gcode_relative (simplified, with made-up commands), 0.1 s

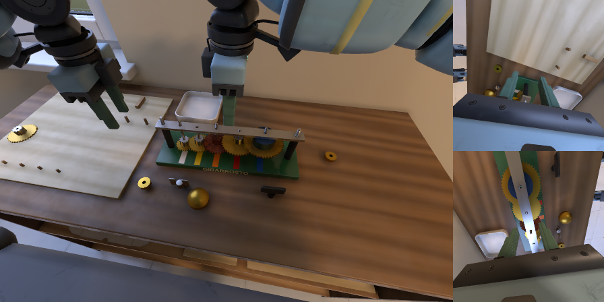R 505 52 951, 0 0 -100, -100 -6 0, 42. L 477 291 931, 1 -1 -100, 99 12 0, 42. Base. Head 9 52. Camera 220 13 1195, 60 10 -79, 16 -99 0

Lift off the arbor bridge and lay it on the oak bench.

T1 G91 G1 X-0.3 Y-0.3 Z-1.7 A-0.4 B0.0 C-0.2 S41.9
T2 G91 G1 X5.8 Y3.6 Z2.3 A-0.2 B0.3 C-1.0 S41.9
